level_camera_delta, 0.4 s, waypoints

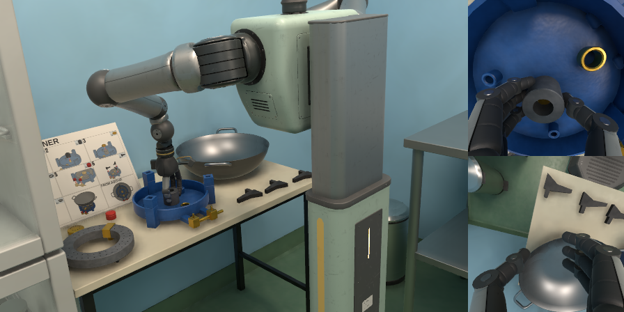R 143 446 1771, -1 100 0, -49 0 -87, 48, tips 0 -33 145, 23 32 146, 0 32 146, -23 32 146. L -260 635 1480, 0 100 3, -9 3 -100, 46, tips 0 30 144, 23 -24 145, 0 -34 147, -23 -25 146. Base. Camera 684, -2 32 95, 100 7 0

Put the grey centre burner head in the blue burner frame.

R500500500t500500500i500500500m500500500r500500500 L500499499500502500506t500504500i500497500m500497500r500497500 B500500500
